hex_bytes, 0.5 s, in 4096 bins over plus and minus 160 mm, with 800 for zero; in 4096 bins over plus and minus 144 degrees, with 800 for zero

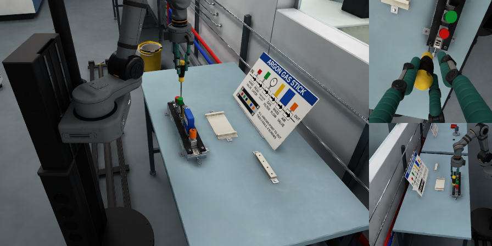R -19 624 1273, 1 100 0, -30 0 -95, 37. Base. Camera 846, 0 59 81, 100 0 0

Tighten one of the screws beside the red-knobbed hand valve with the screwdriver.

8058018148017FFB1AC71800800800
